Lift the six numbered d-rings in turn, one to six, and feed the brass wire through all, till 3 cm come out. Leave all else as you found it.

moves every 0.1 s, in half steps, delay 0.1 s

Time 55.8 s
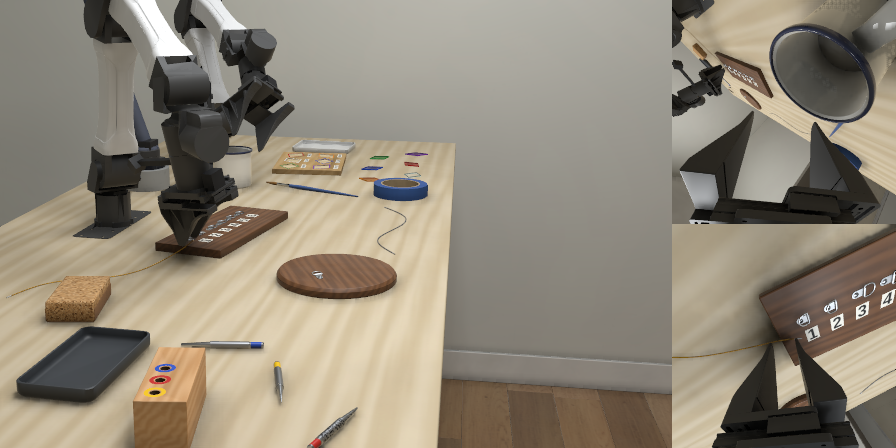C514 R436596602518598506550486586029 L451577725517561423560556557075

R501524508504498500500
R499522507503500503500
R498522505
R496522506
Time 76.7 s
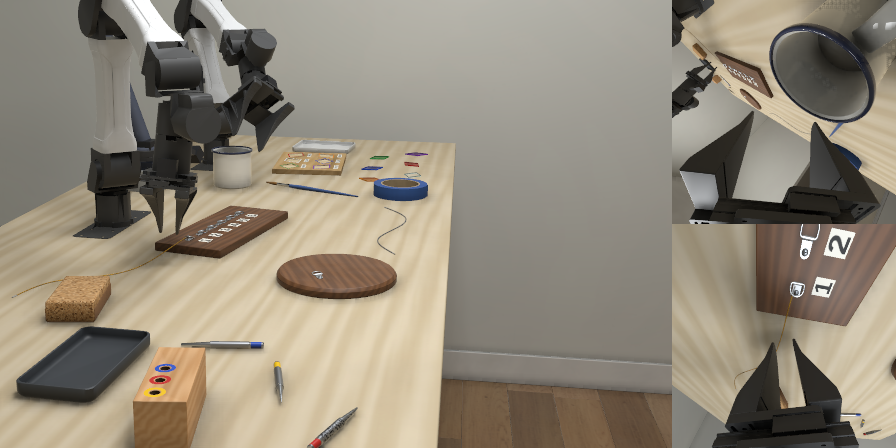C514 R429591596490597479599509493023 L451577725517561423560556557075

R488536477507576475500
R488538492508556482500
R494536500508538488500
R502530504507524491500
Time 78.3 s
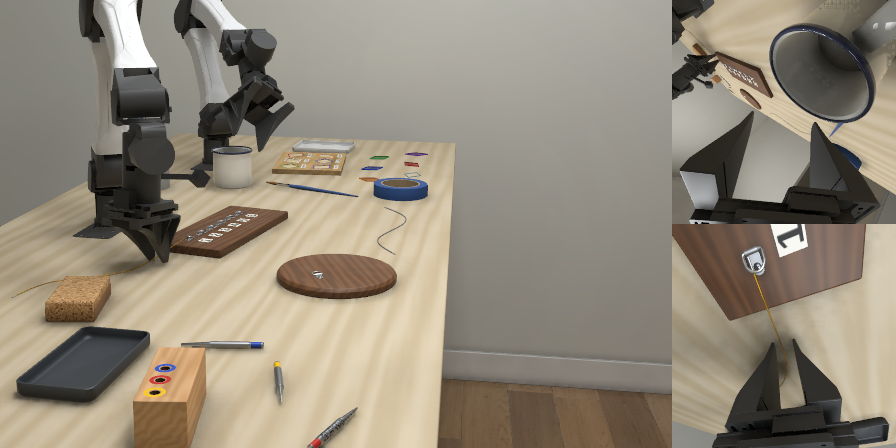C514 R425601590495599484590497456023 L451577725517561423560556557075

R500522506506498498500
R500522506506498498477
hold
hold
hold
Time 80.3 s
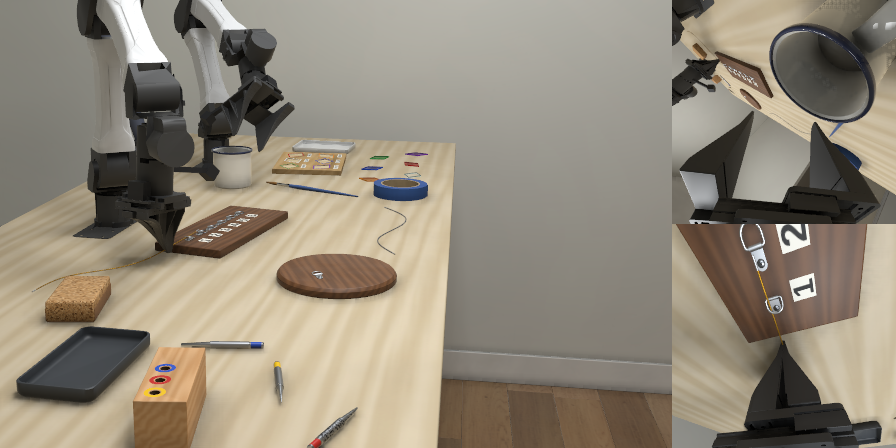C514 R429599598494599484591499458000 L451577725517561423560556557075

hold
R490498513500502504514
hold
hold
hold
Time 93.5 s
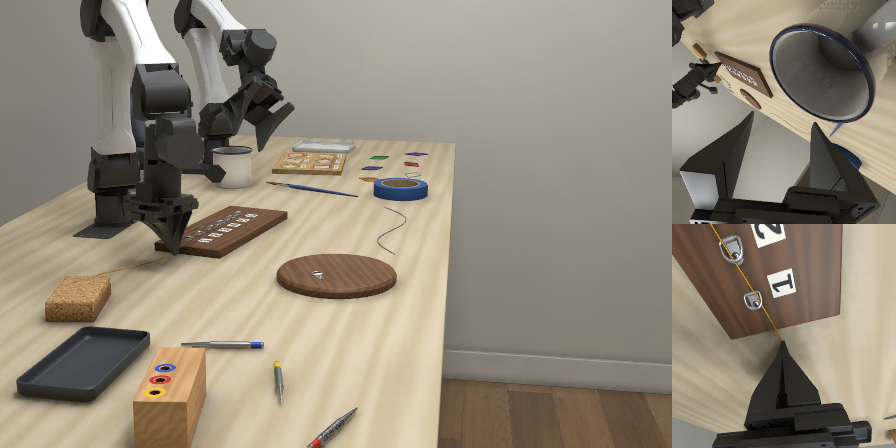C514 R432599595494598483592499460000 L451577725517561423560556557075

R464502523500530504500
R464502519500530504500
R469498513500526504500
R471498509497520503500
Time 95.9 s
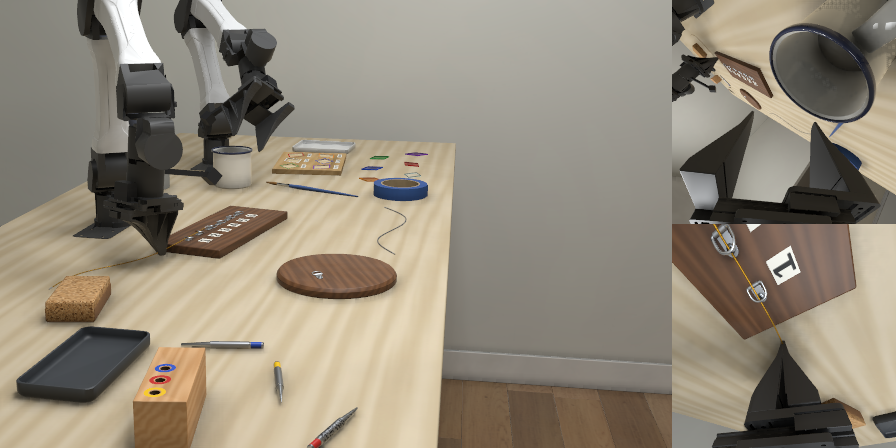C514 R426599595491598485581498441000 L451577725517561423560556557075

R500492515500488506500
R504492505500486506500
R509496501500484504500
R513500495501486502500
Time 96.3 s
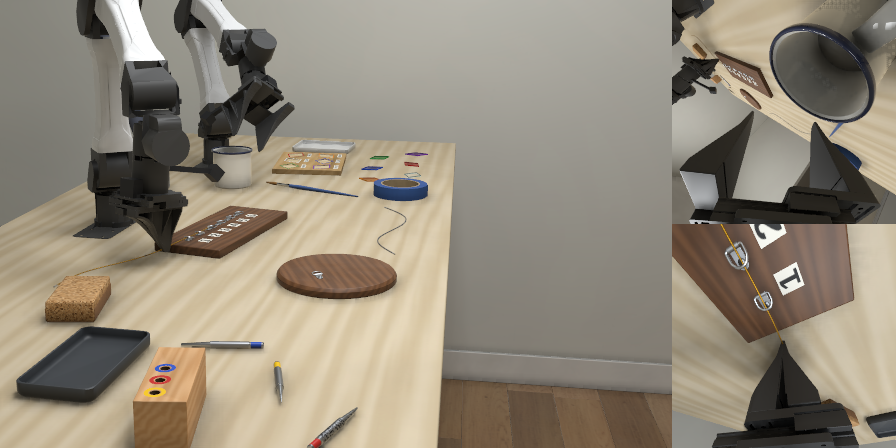C514 R428599597491598484583498445000 L451577725517561423560556557075

R512502493
R511502489500492500500
R509500490
hold
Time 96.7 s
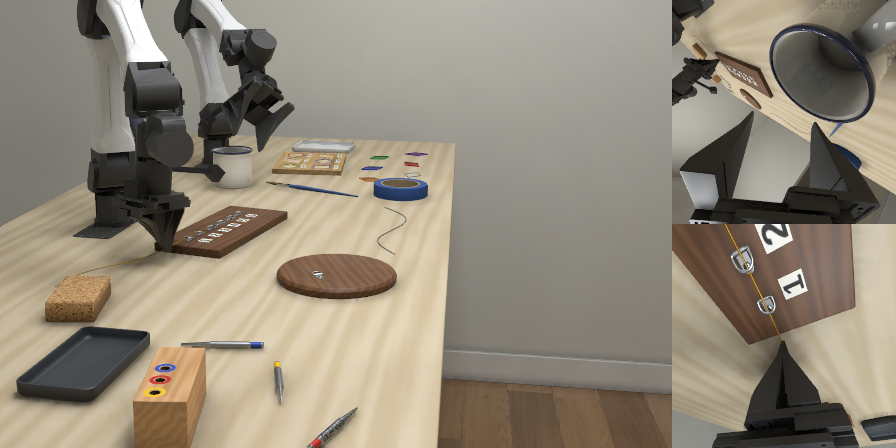C514 R428599598492598485585499447000 L451577725517561423560556557075

hold
R508498488497496499514
hold
hold
hold
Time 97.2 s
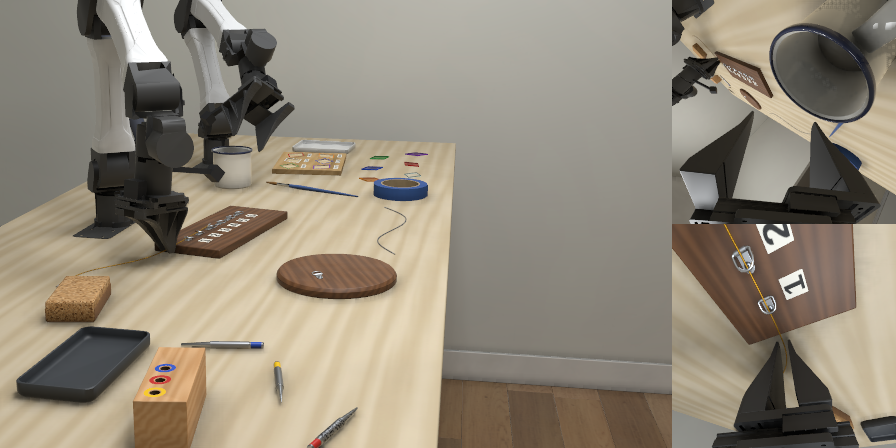C514 R428599598492599485585499448014 L451577725517561423560556557075

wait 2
R500484500500498500500
R493468509503500503500
R484450504499494507500
R480436498494482511504
R487434499490458517500
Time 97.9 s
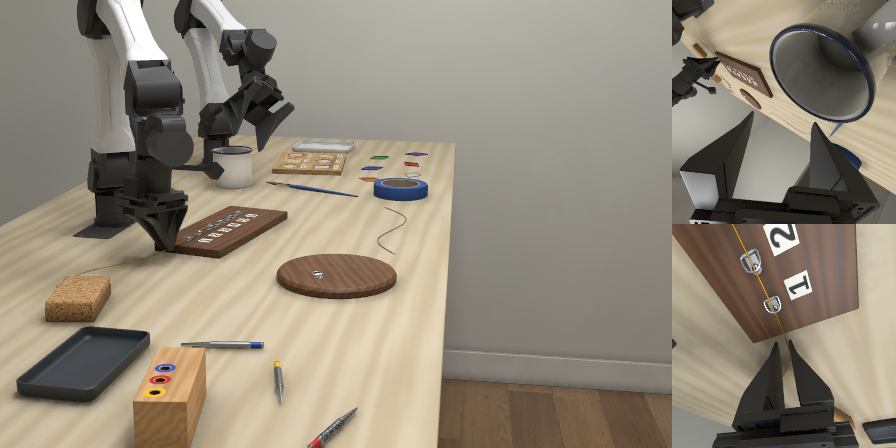C514 R428597599490599487585502448014 L451577725517561423560556557075

R496440510490434523506
R508452529493414531500
R514462544495402535503
R510472556498398538500
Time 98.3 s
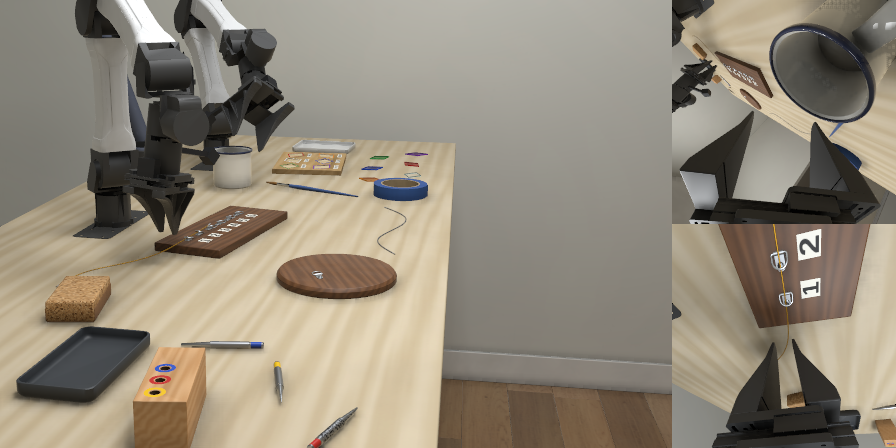C514 R429591601487597481596507472025 L451577725517561423560556557075

R506478562499396539500
R506480562498396538500
R508484562496394538504
R509494563497394540500
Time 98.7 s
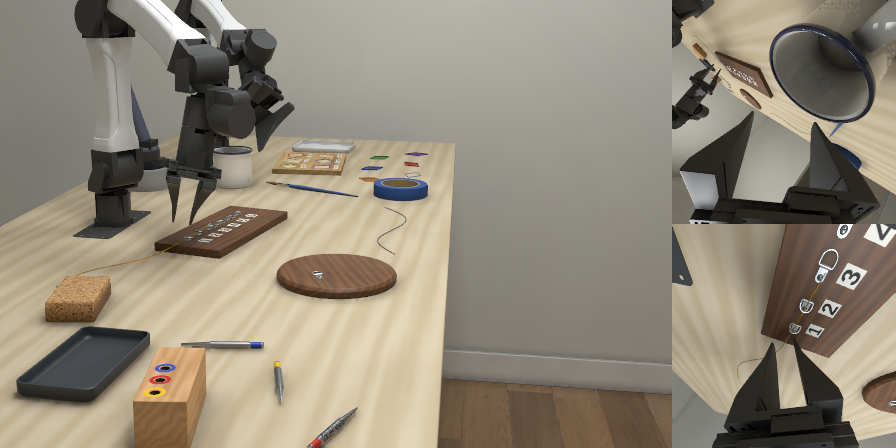C514 R434590611484595474595522521029 L451577725517561423560556557075

R509504565498394544500
R521514567497396540500
R531520565495400535500
R530528563495412530500
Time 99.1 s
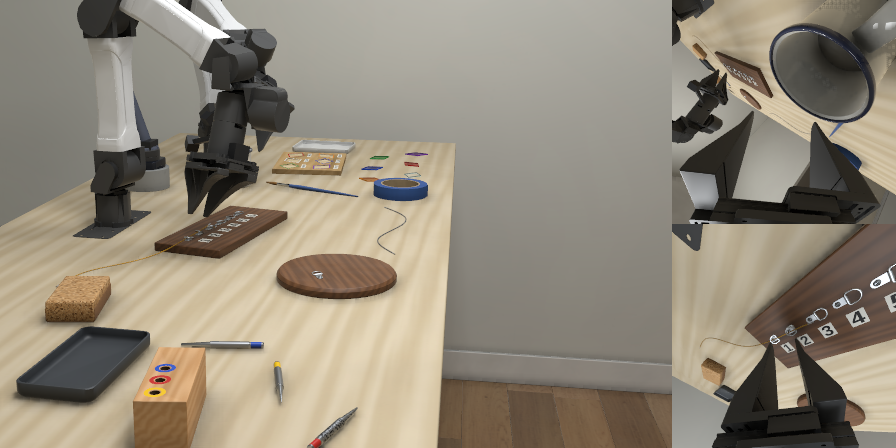C514 R440590622488593465570534563029 L451577725517561423560556557075

R523532556495426524500
R511532539495448519500
R500528522493464516500
R494522507
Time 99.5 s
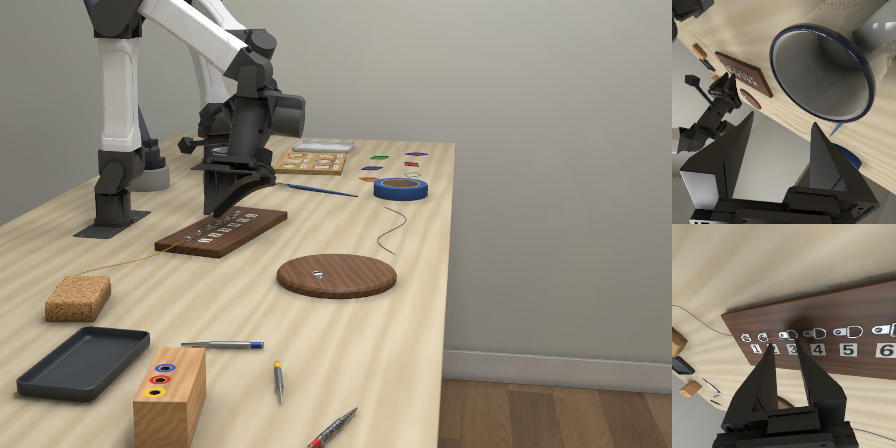C514 R444593632491592461542539582029 L451577725517561423560556557075

R494516496493488509500
hold
hold
R502514495502498499507
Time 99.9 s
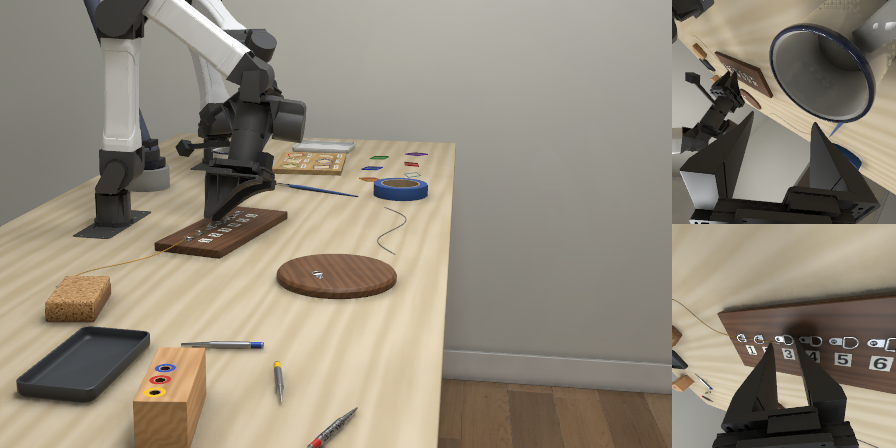C514 R444594633491591459534541585029 L451577725517561423560556557075

R507518497506500493500
R501528497507500497500
R492534501508500503500
R489530500508498503500
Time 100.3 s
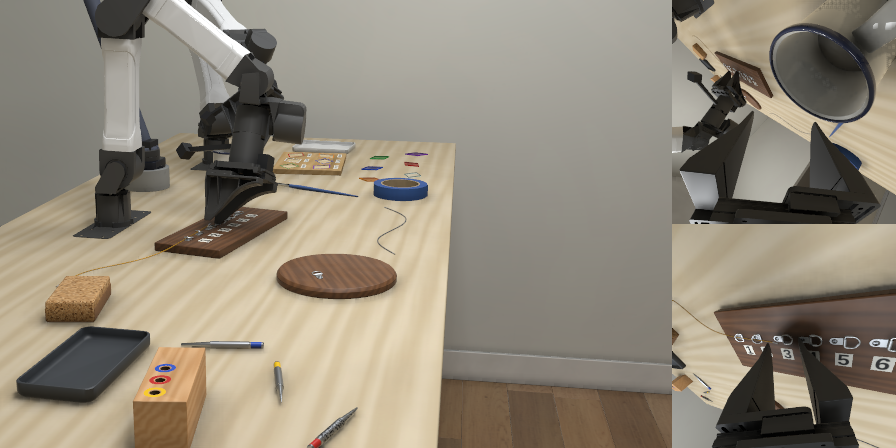C514 R445595633492591460535540585036 L451577725517561423560556557075

R490524497505498502500
R490518491504498498500
R488512486501500497500
R473506481499502503500
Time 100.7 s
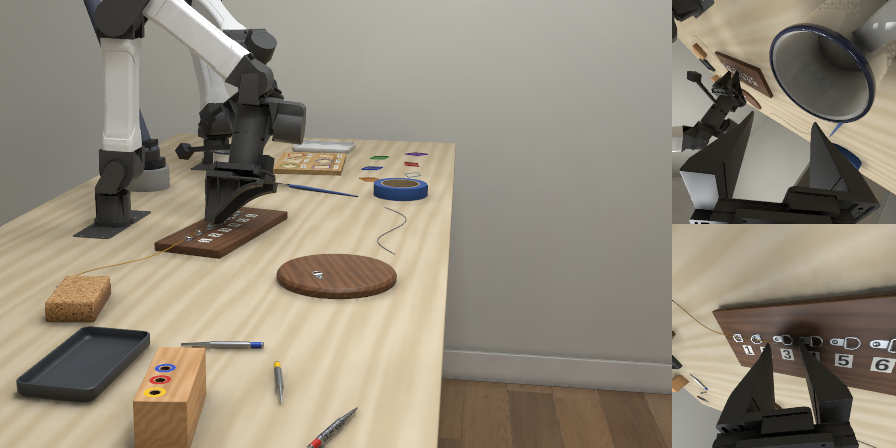C514 R445596632493592461534539586036 L451577725517561423560556557075

R459500478497502510500
R468488474495500509500
R482474473493500503500
R494468474492498501500
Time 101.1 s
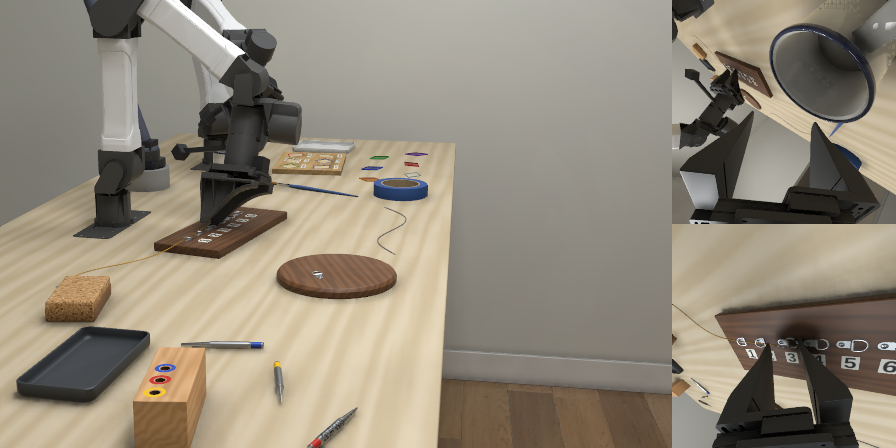C514 R442596630492592462535538585036 L451577725517561423560556557075

R497464477491498499500
R501464476
R505464476492498497500
R505466476
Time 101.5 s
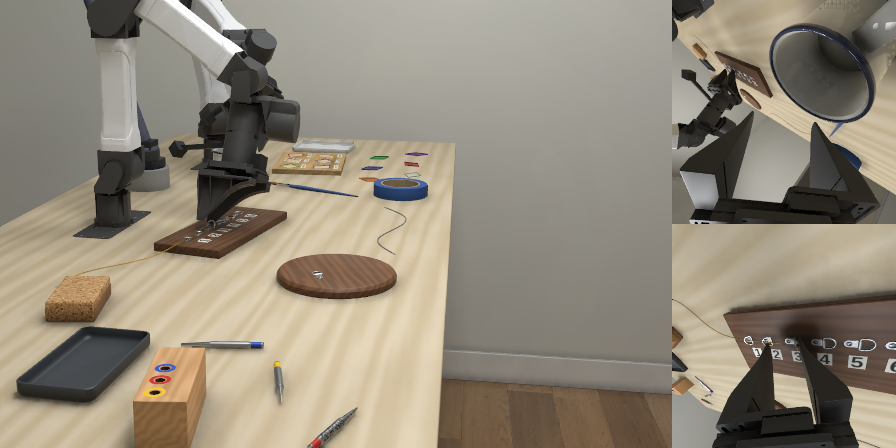C514 R441594629491591461534540585036 L451577725517561423560556557075

R501470476494496496500
R487480479498496501500
R474486485502498506500
R484482492504508498500
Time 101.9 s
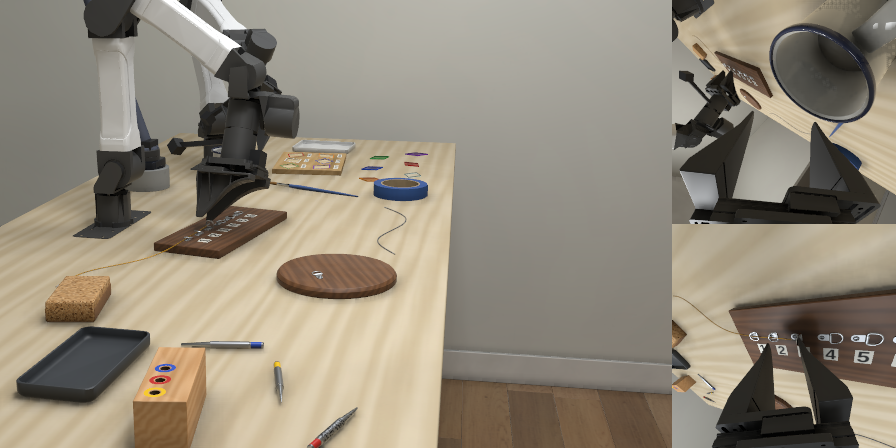C514 R441592627492591460534540585036 L451577725517561423560556557075

R497474497506518489497
R503468490505538481500
R505464476505560470500
R506466461505582464500
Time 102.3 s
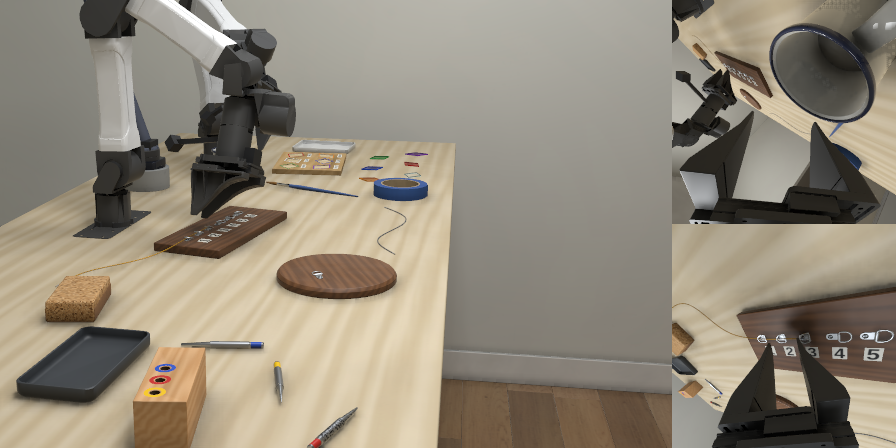C514 R439590625490592462542539582033 L451577725517561423560556557075

R500472452504596462497
R502480445502602458500
R506488441502604456500
R504498440502606458500
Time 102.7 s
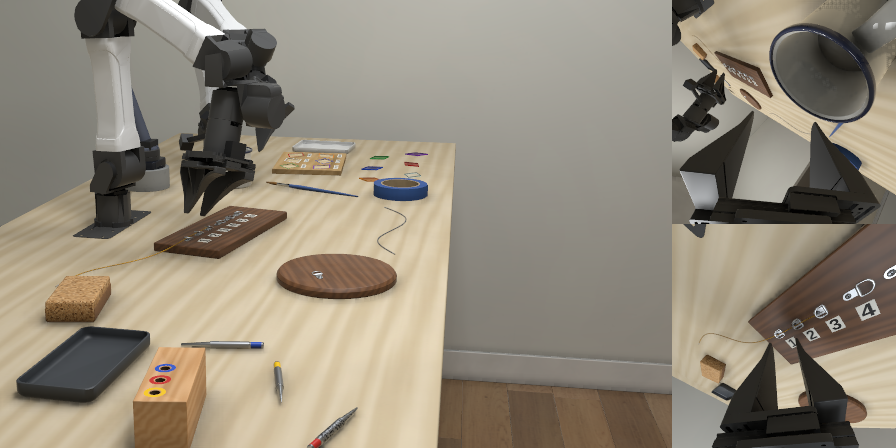C514 R438588616488593466578530556030 L451577725517561423560556557075

R500508437505608459496
R499510434505610459500
R497512430503610460500
R499512429502610458500
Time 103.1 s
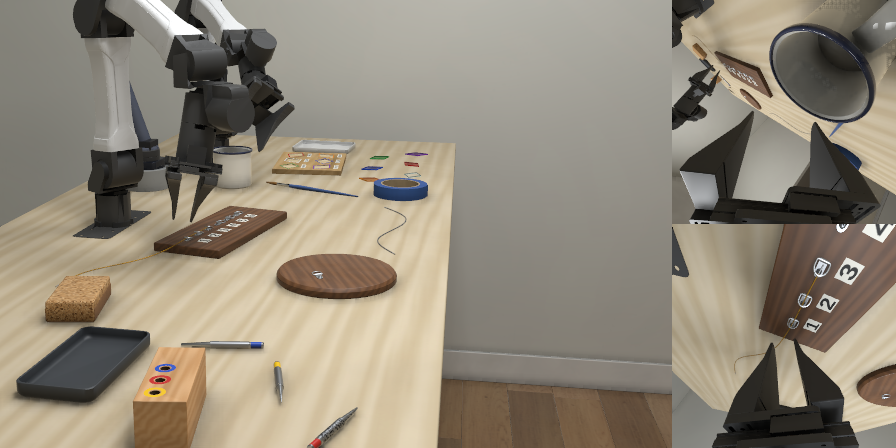C514 R433589607487596474598517510026 L451577725517561423560556557075

R497512428501608459500
R488520434502606462500
R479532444504602468500
R477538455507588474500
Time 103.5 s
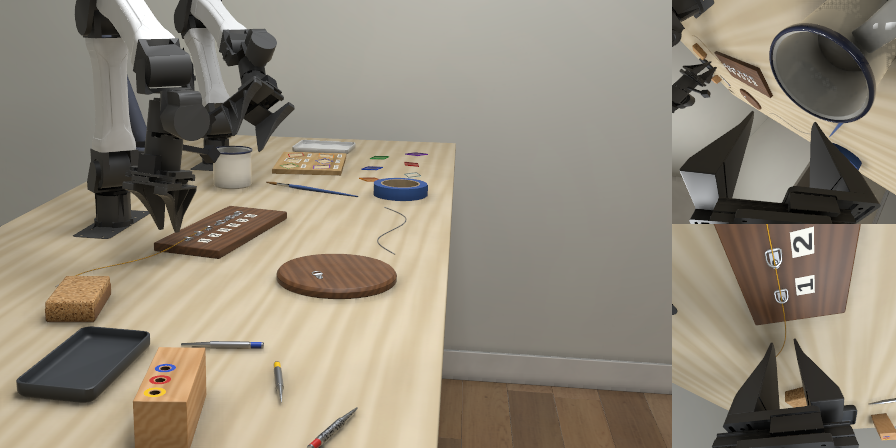C514 R429590599489597480594504466026 L451577725517561423560556557075

R478542468506574478500
R484540481508554484500
R492536490508538488500
R500528494
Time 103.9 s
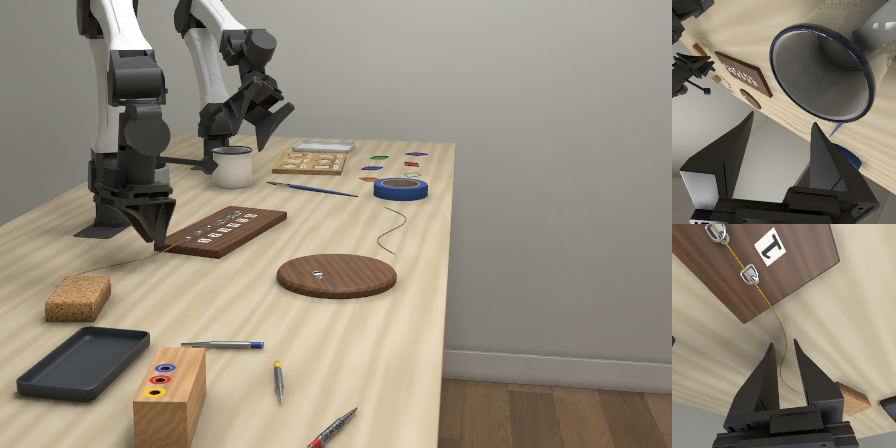C514 R423595592491599485573496432026 L451577725517561423560556557075

hold
hold
hold
R493522494500506500500
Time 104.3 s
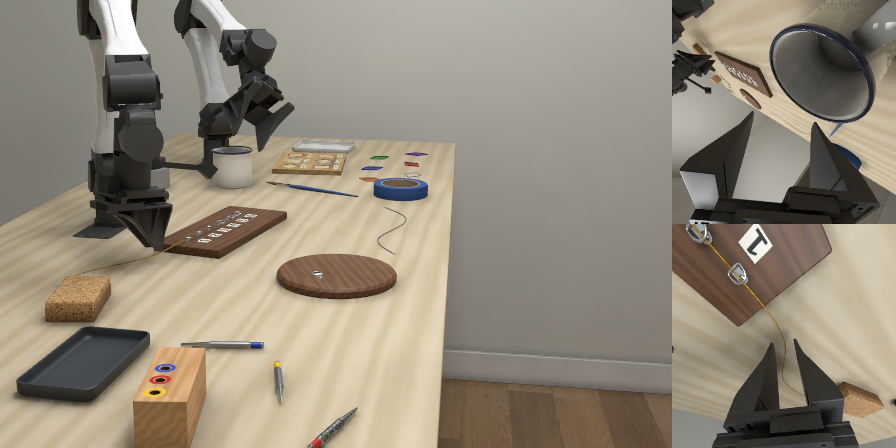C514 R423596591492599486569495428026 L451577725517561423560556557075

R485530484498508505500
R482536483497508508500
R482540488
R485538495499504507500
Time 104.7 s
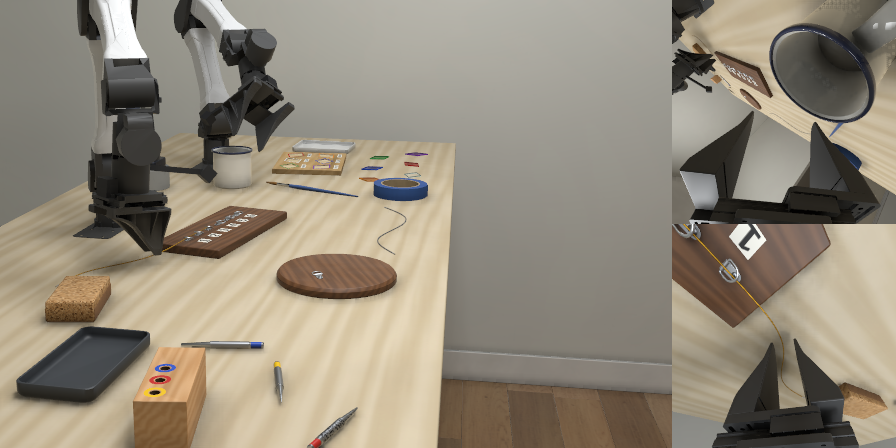C514 R423598590491599485568495427026 L451577725517561423560556557075

R485534500500502506500
R488530503502500506500
R491528504503498507500
hold
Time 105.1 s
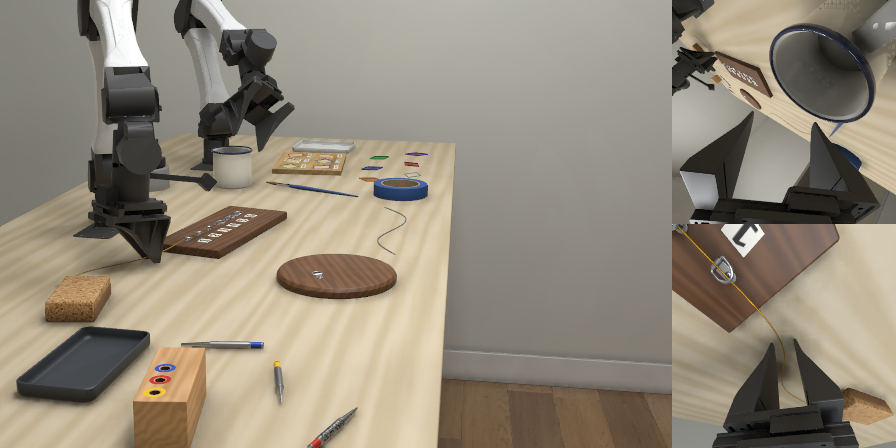C514 R422601590490598485568496427026 L451577725517561423560556557075

hold
R491520504502498506474
hold
R493520503502500506500
